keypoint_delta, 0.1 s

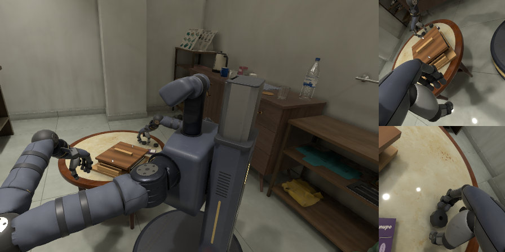R -254 720 1275, 1 100 -1, -89 1 45, 48, tips 15 15 124, 24 78 125, 6 79 125, -10 40 66, -22 39 60. L -388 552 687, 0 100 0, -36 0 -93, 36, tips 15 -21 124, 21 -72 126, 4 -72 126, -12 -73 122, -28 -75 109. Base. Camera 1199, 4 41 91, 100 -9 0

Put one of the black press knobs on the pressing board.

R500500500491499505509499496t500508500i500492500m500492500r500500500l501500499 L500500500498500496501500505t500500500i500499500r500501500l500500500 B500500500
